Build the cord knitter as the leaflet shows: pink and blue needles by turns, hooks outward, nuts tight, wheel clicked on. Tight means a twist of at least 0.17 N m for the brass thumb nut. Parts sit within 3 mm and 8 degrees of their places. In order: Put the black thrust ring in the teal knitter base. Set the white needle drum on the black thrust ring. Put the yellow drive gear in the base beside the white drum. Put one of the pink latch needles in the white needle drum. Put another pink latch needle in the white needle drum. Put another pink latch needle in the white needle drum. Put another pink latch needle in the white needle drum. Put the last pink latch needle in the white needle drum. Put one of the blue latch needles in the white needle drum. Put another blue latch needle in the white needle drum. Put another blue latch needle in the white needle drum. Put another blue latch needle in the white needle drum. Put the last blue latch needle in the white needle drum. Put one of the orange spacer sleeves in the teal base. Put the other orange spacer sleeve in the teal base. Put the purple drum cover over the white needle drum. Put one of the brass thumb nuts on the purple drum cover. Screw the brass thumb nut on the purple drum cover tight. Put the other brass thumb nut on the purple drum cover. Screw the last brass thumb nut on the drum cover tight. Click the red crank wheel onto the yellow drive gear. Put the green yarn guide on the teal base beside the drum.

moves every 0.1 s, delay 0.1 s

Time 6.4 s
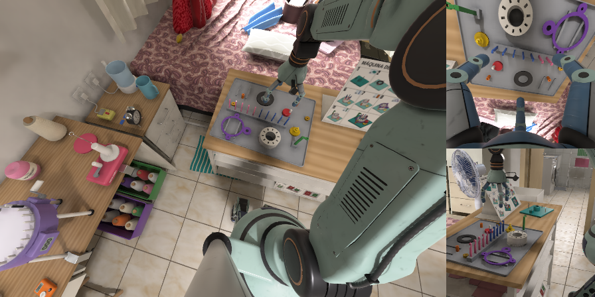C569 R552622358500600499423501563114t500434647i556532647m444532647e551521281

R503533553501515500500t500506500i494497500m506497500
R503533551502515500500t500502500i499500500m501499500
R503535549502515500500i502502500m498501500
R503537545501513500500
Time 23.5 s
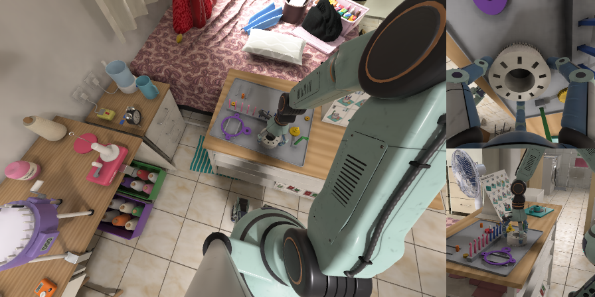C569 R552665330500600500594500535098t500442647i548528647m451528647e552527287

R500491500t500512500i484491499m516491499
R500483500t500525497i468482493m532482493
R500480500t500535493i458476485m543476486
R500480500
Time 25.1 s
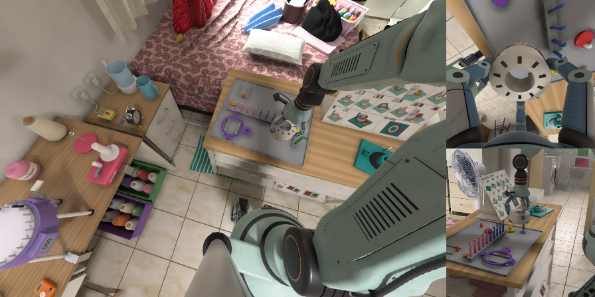C569 R562637328499600500593501536093t500445646i546527646m453527646e554513268

R563500486500498500500
R563500485499497500500
R564501485
R565501485500498499500
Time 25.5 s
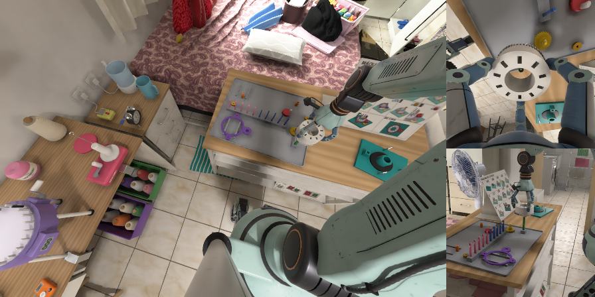C569 R589636322498600499592502539093t500445646i546527646m453527646e562513266

R565500486500497499500
R564500486
R565501486499498499500
R565501485499497500500
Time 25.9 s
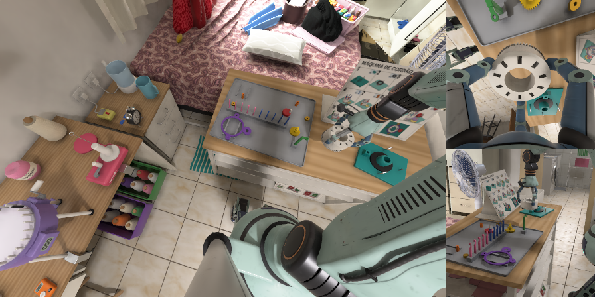C569 R617636316498600499591502542093t500445646i546527646m453527646e574516266

R565501485500497500500
R564501486500498499500
R564501486500498499500
R564501486499497499500i459474486
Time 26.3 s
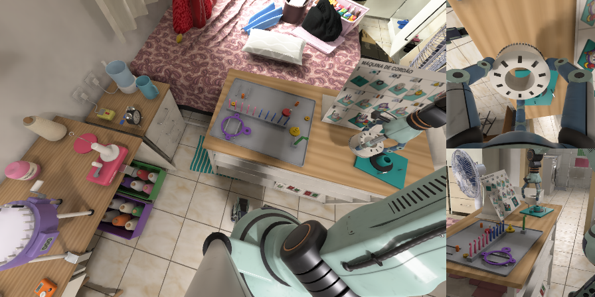C569 R645636310497600499589503545093t500445646i546527646m453527646e588523267

R565501485499497499500
R564502486500498500500
R557506487500498500500
R549512489500498499500
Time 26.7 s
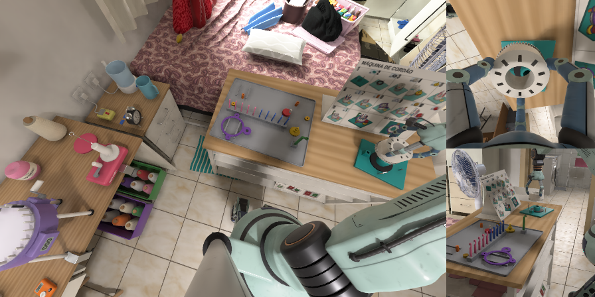C569 R672637304496600498587504549093t500445646i546527646m453527646e604535266

R532523493
R515531497
R505529499
R501520500
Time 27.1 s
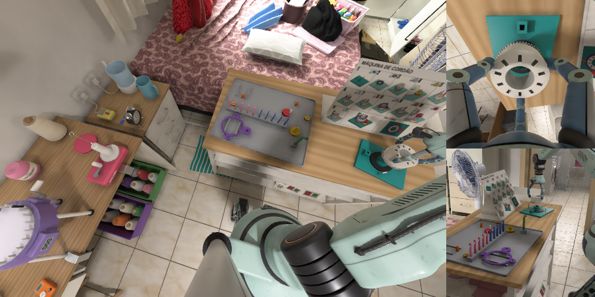C569 R684647301497600498587504550093t500445646i546527646m453527646e615548266

R500510500
hold
hold
hold
R499501501501500499500
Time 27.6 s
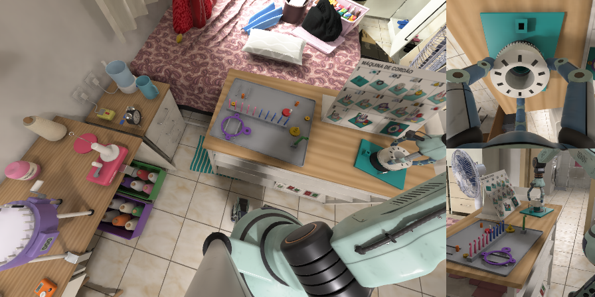C569 R684651301497600498587503550093t500445646i546527646m453527646e616550267

R499504501501500497500
R499511501
R500517500
R500518500
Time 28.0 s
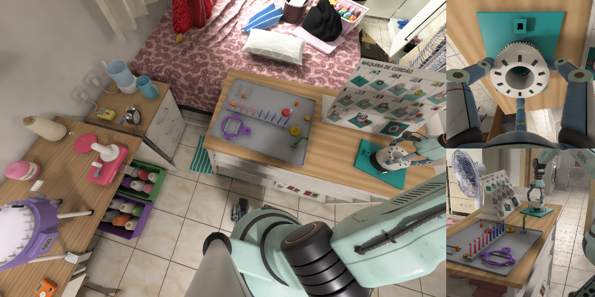C569 R684654302500600499587500550093t500445646i546527646m453527646e616550267

R500514500t500525497i468480492m533481493
R500507500t500509500i489493500m511493500
R500502500t500499500i501500500m499500500
Rt500497500i502501500m497502500
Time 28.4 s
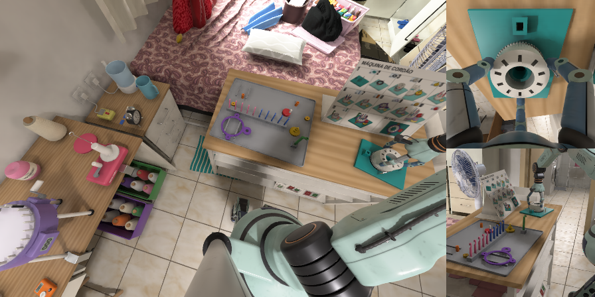C569 R684660301500600499587501550094t500444647i546527647m453527647e617553268

Rt500496500i504502500m496502500
Rt500495500i506503500m495503500
Rt500497500i505503500m497502500
Rt500499500i502502500
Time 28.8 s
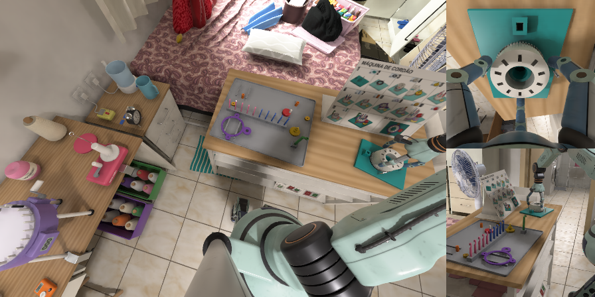C569 R684660301500600499587500550105t500438647i552530647m448530647e617553268

Rt500501500
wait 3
R500493500i500499500
R500484500
R499474500
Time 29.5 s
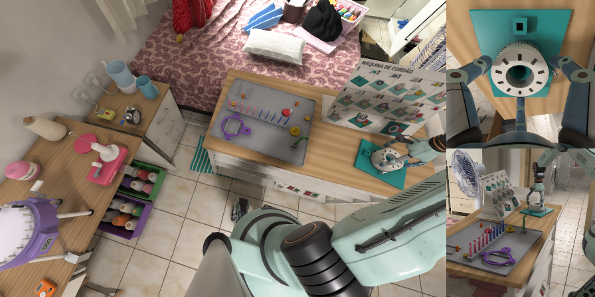C569 R684658301500600499587501550106t500439647i553531647m447531647e617553268

R496467502
R485467506500502500500
R472474512500505500500t500506500i495498500m505497500
R458486518500507501500t500512500i490495500m510494500
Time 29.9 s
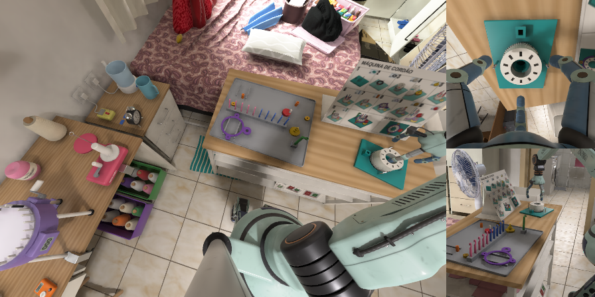C569 R680645303500600500588500548106t500439647i553530647m447531647e612544267

R448495523500508501500i490494500m510494500
R443499524500509500500t500507500i490494500m510494500
R442500525500510500500t500504500i490494500m510494500
R442500524500510501500t500504500i491495500m509495500
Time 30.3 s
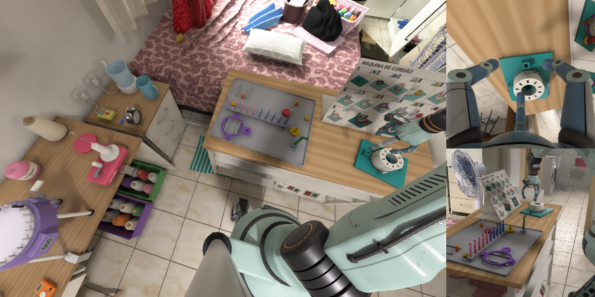C569 R657642313501600500593499537080t500451647i541524647m459524647e599533270

R442500525500509501500t500509500i495497500m504497500
R442499525500509501500t500505500i497498500m503498500
R442499525500509501500t500505500
R443500524500509501500i496498499m504498499
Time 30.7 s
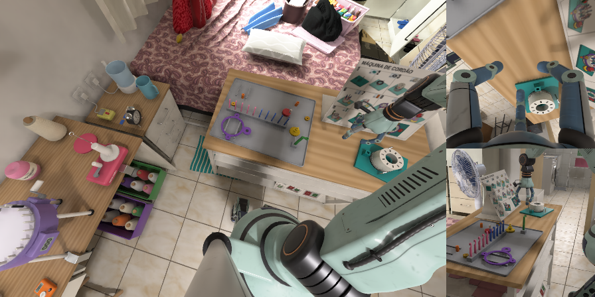C569 R632642323500600500597500523065t500458647i535520647m465520647e586526273

R443500524500509501500t500506499i492495498m508495498
R443500524500509501500t500501500i500501500m499500500
R443501524500509500500i503502500
R447503523501509500500i504502501m496503501
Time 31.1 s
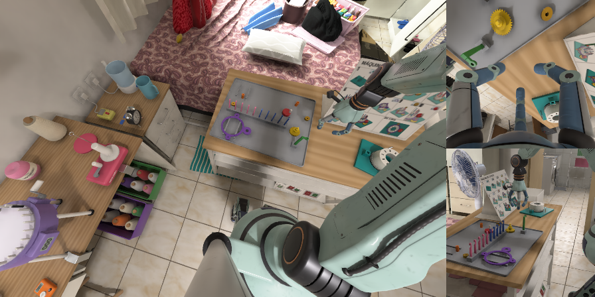C569 R607642333500600499600500509057t500462646i531518646m469517646e575523277

R452508521501508501500
R466520514500506501500
R482531508500503501500
R492530503
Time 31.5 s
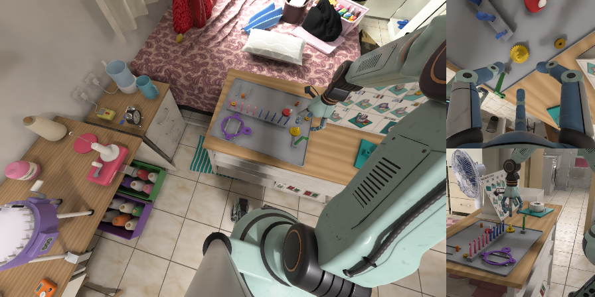C569 R589648341500600499600500499062t500461647i534519647m467520647e567524282

R498520501
R500509500
R501503500
hold
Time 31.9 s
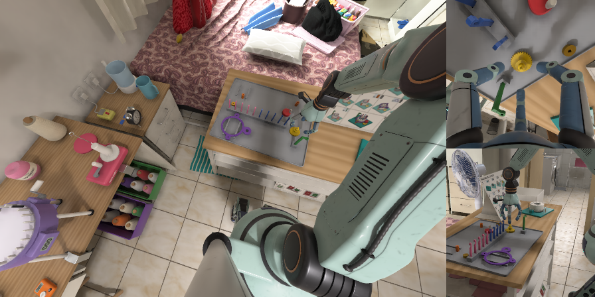C569 R588656341500600500600500499062t500461647i534519647m467520647e568529286

hold
R500506501
R501514502500501499500
R501524501
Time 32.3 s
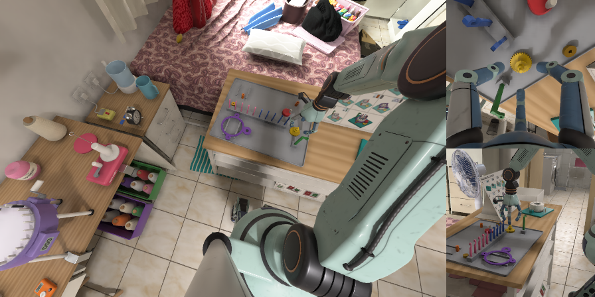C569 R588658342500600500600500498062t500461647i534519647m467520647e568530287

R500531500
R500527500
R500518500
R500508500
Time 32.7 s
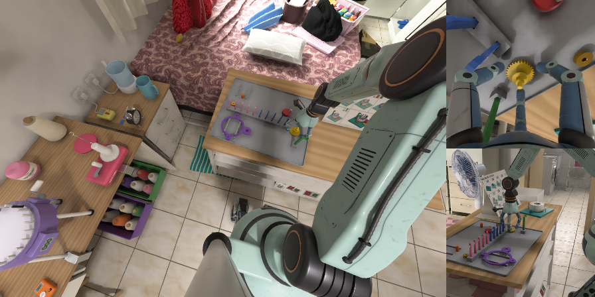C569 R588669342500600500600500498062t500461647i534519647m467520647e570536292

hold
R500500500
Rt500505500i495498500m504497500
hold
Rt500505500i495498500m504497500
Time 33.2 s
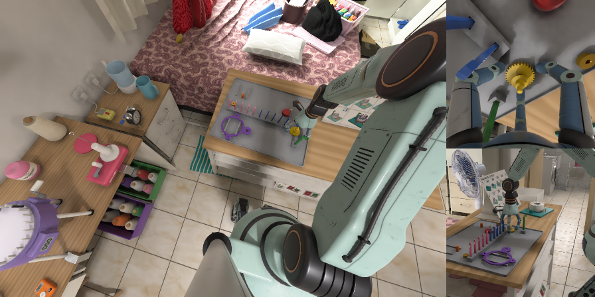C569 R588670342501600500600499498058t500463647i532518647m468518647e570538293

Rt500505500i496497500m504498500
Rt500505500i496497500m504498500
Rt500505500i496497500m504498500
Rt500505500i496497500m504497500
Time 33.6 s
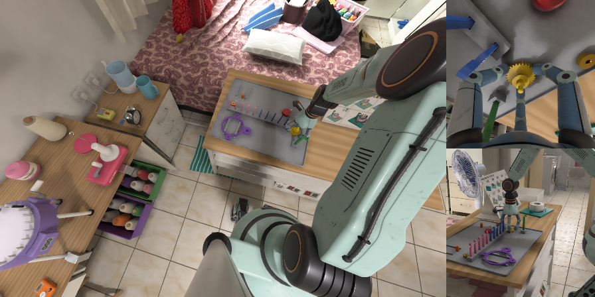C569 R588670342501600500600499498046t500469647i527515647m473516647e570538293

Rt500502499i498499499m502499499
Rt500505498i494496497m507496497
Rt500508497i490494496m511494496
R500499500
R500497500m509495497
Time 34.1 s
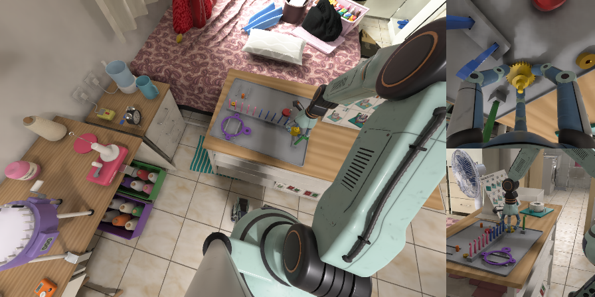C569 R588670342500600500600499498043t500471646i525514646m474515646e570538293

R500491500
R500484500
R500481500
R500483500
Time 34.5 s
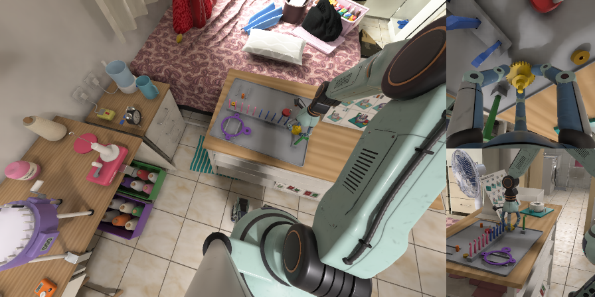C569 R588665342501600500600499498043t500471646i525514646m474515646e570535292

R500489500
R500495500
R500499500
hold
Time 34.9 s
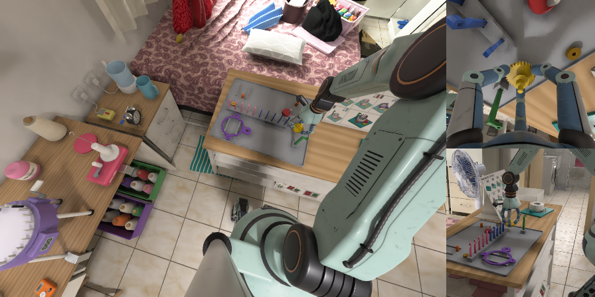C569 R588661342501600500600499498043t500471646i525514646m474515646e569532289

hold
R501492500
R503484499500501500500
R513477494500505500500
R525476488500510500500
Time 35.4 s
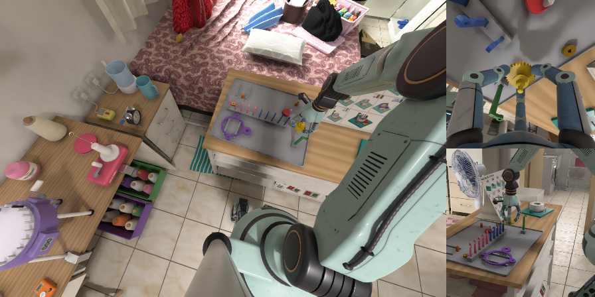C569 R589657341501600500600499496043t500471646i525514646m474515646e568530287

R540484481500516500500
R551494476500520500500
R557498474500522500500
R556498474500522500500
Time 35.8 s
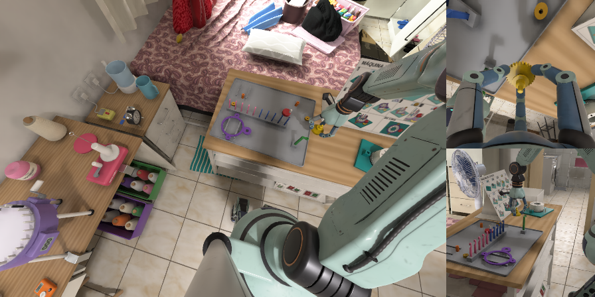C569 R608651333500600500596500472043t500471646i525514646m474515646e575527281

R556499474499522500500
R557499473499522499500
R556499474500522499500
R556498474500522499500
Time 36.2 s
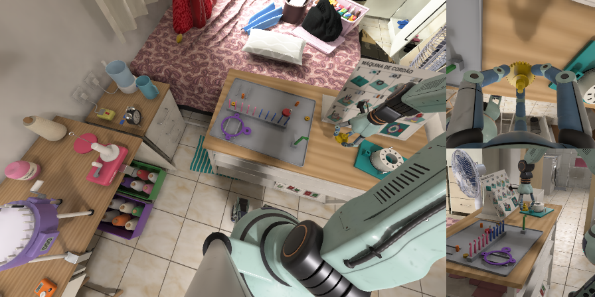C569 R633650322500600500581500442043t500471646i525514646m474515646e586529276

R557499474499522499500
R557499474499521499500
R557499474500522499500
R556498474500522499500
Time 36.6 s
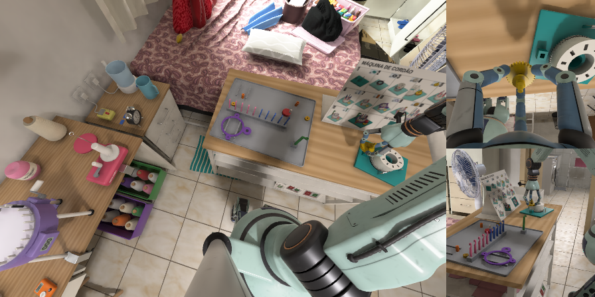C569 R657650311500600500558500418043t500471646i525514646m474515646e599534272

R556499474500521499500
R557499474500522499500
R557499474499522499500
R556499474499522499500
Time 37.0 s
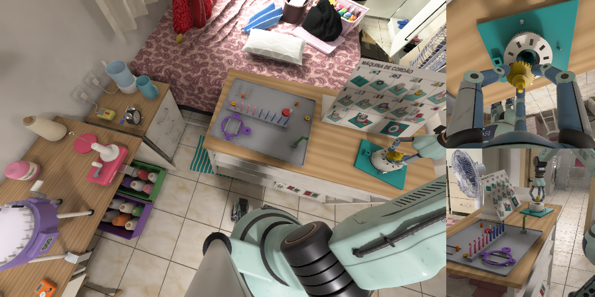C569 R682649299500600500528500404043t500471646i525514646m474515646e612543267

R548502477500519499500
R538507482500515499500
R525518489500509499500
R512528495500504499500
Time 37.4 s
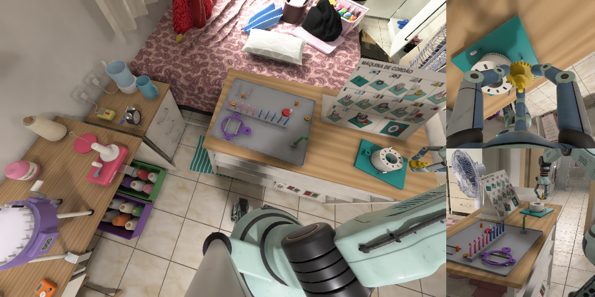C569 R701651291500600499502499400043t500471646i525514646m474515646e624558261

R503528499
R500521501
R500511501
R500504500500500499500
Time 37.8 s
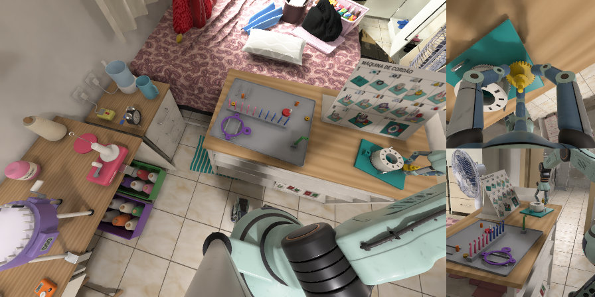C569 R703661290500600499500499400043t500471646i525514646m474515646e627566261

hold
hold
R496500501
R493502502
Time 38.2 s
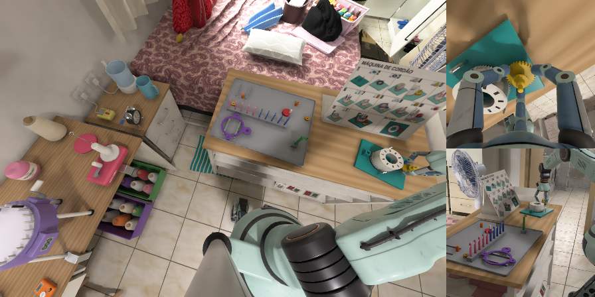C569 R703662290501600499500499400043t500471646i525514646m474515646e627566261

R495504502
R498506501
R500507500
R500507500
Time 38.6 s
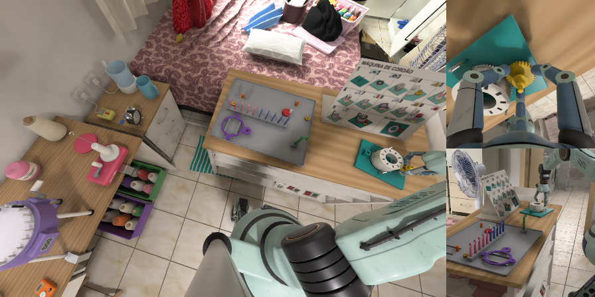C569 R701664291501600499500499400043t500471646i525514646m474515646e626565262

hold
Rt500505499i496498499m503498499
Rt500503500i497499500m503498500
Ri497499500
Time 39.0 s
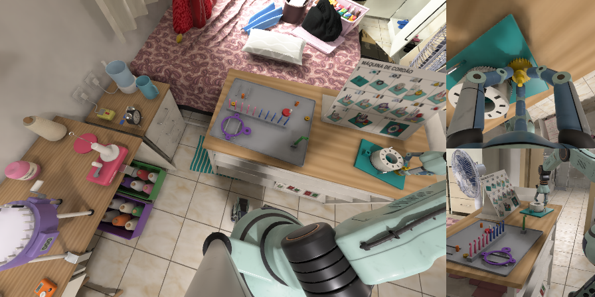C569 R701665291501600499500499400027t500477645i518510644m482510644e627566262

Rt500500501i500500501m499501501
R500497500t500500501i499500500m499500501
R500494500t500501499i498499499m501500500
R500491500t500501500i499500500m500500501
R500491500t500502500i499499500m501500500
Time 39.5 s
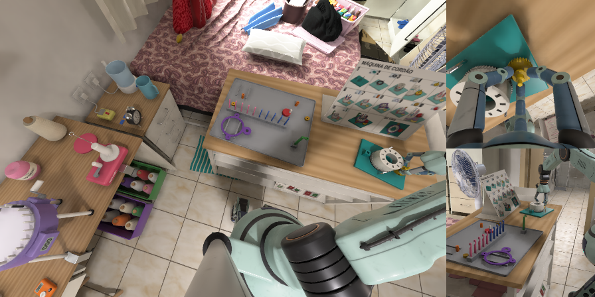C569 R701664291501600499500499400026t500478646i517510645m482510645e627566262

Ri499499500m501499500
R500499500t500502501i500500502m501499502
Rt500502501i499500502
Rt500503501i499499502m502499501
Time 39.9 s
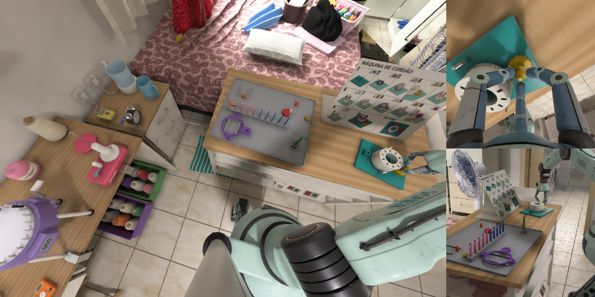C569 R701662291501600499500499400023t500480646i517510646m483510646e626564262

Rt500504500i496498500m504498500
Rt500505500i496497500m505497500
Rt500505500i495497500
Rt500505500i496497500m505497500
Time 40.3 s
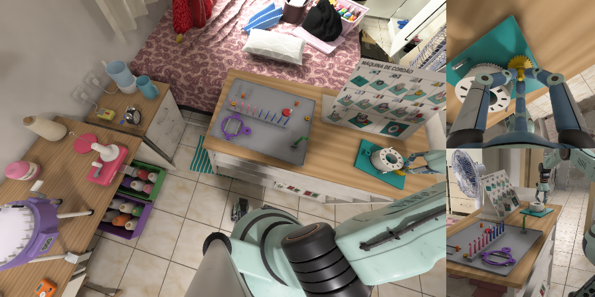C569 R701662291501600499500499400014t500485646i513508647m487508647e626564262

Rt500499500i495497500m505497500
Rt500494500i505503500m495503500
Rt500485499i513508499m486508499
Ri515509498m485509498
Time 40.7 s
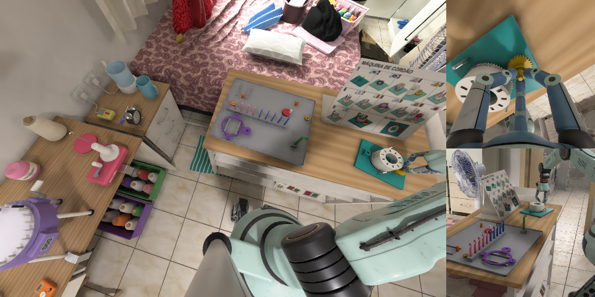C569 R701661291501600499500499400016t500483647i513507647m487507647e626564262

Rt500493500i508505500m492505500
Rt500499500i502501500
Rt500501500
Rt500501500i498499500m501499500
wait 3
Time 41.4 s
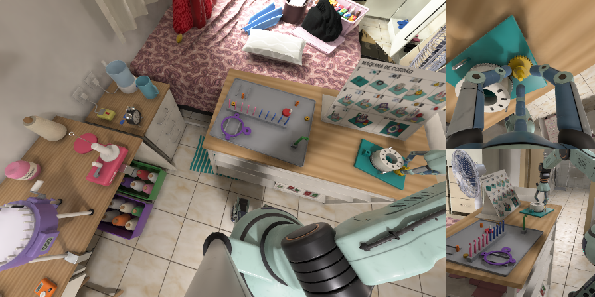C569 R701662291501600499500499400037t500474646i523513647m477513647e626564262

R500492500
R500483500
R498473500500499500500
R493466502500497500500
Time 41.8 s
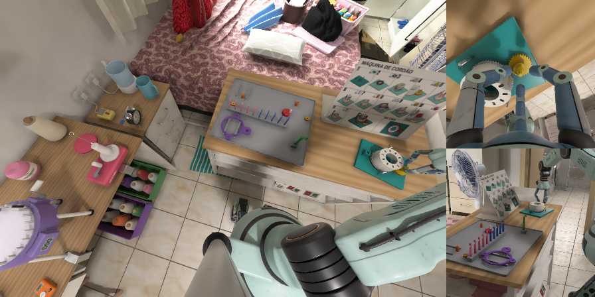C569 R701657291501600499500499400036t500474646i522513647m477513647e625562262

R480470508499492500500
R467480515499487501500
R455489521500482501500
R448495523500479501500t500505500i496498500m504498500
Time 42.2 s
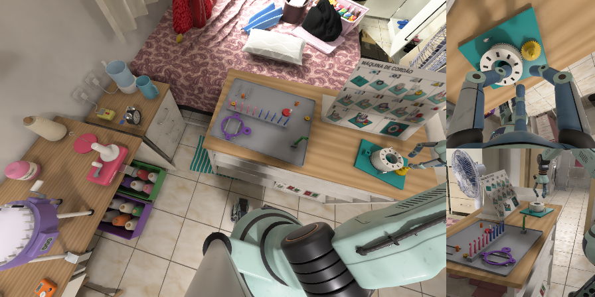C569 R691646295502600499515498401036t500474646i522513647m477513647e619550263

R444498524500477501500
R444498524500477501500t500505500i496497500m504498500
R444498525500478501500t500505500i496497500m505498500
R444499525500478501500t500502499i497498499m503498499
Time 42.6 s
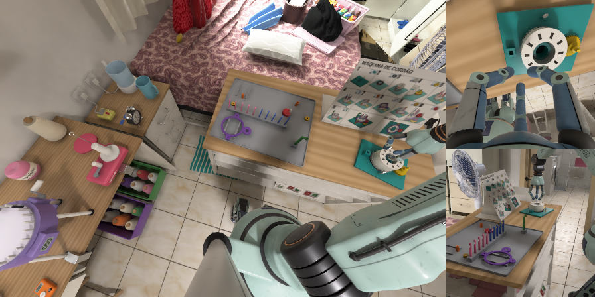C569 R667645305502600499547498412027t500479646i518511647m481511647e605536267

R444499524500478501500t500504498i494497497m506496497
R444499524499477501500t500501500i498499499m502499499
R445498524499477501500t500504499i496498498m504498498
R446498524500478501500
